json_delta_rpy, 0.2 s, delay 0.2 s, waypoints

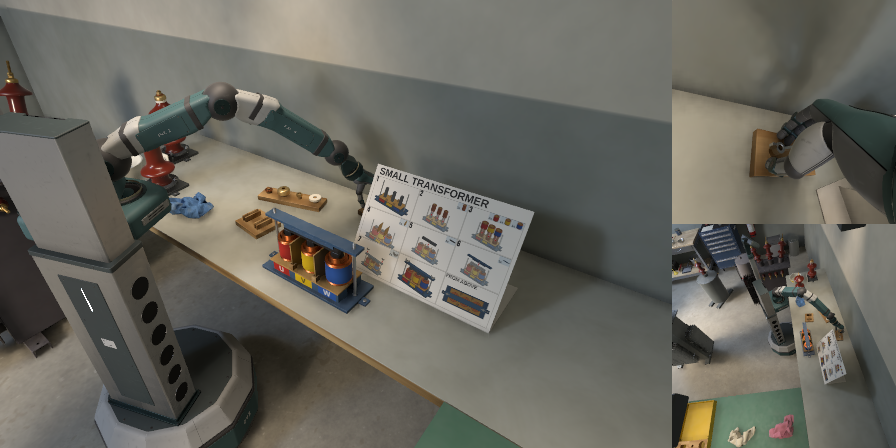R 462 -614 42, 0 0 -100, 53 -85 0, 33, tips 15 22 124, 21 71 125, 4 70 126. Base. Camera -732 -925 814, 77 28 -57, 32 -95 -4

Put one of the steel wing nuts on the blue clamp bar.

{"arm": {"position": {"x": 0.7, "y": -0.2, "z": 0.3}, "rotation": {"roll": 0.0, "pitch": -0.2, "yaw": 0.1}, "grip": 0.21, "thumb": {"thumb_x": 0.1, "thumb_y": 6.2, "thumb_z": 0.0}, "index": {"index_x": 0.0, "index_y": -7.4, "index_z": 0.0}, "middle": {"middle_x": 0.0, "middle_y": -8.4, "middle_z": 0.0}}, "base": {"forward": 0.1, "left": 0.0, "turn_left": 0.0}}
